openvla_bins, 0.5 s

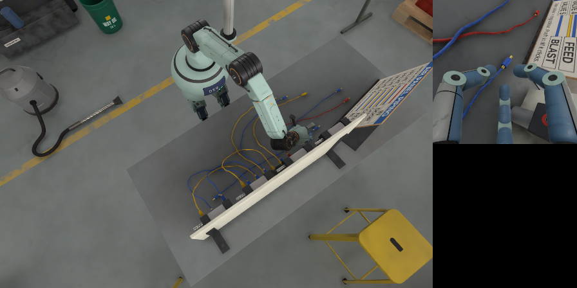R 458 -68 1263, 71 -24 66, 70 35 -62, 29, tips 0 -22 146, 20 11 146, -19 11 147. Base. Camera 2083, -8 -36 -93

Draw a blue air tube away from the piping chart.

162 119 149 128 129 129 52 128 128 128 128 128 128 128 128 128 128 128 128
